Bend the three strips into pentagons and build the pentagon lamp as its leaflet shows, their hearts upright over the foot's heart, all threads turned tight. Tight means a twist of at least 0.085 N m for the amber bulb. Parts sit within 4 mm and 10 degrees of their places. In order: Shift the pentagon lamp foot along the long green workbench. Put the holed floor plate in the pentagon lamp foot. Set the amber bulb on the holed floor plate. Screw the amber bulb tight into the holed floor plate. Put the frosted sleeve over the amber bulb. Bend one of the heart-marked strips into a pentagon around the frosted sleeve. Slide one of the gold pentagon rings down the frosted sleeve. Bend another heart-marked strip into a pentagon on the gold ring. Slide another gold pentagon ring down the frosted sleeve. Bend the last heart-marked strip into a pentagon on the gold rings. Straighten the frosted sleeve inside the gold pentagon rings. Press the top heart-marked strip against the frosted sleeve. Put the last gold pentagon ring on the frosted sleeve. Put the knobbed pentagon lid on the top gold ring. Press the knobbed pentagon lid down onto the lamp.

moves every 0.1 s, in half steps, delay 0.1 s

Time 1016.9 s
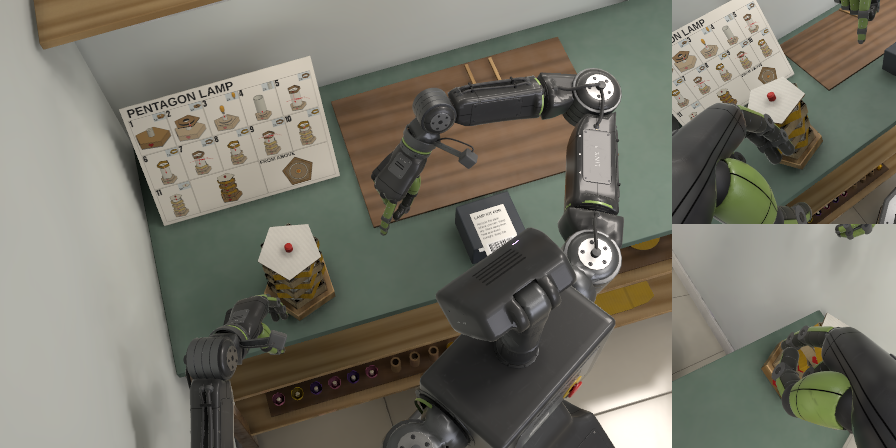C563 R502874452500600500426500432000t533579594i529609621m505540564r490538559l478538555e591838482 L444861387532595501503500400045t515483624i523423626m507423625r490460566l479461559e430841291

done
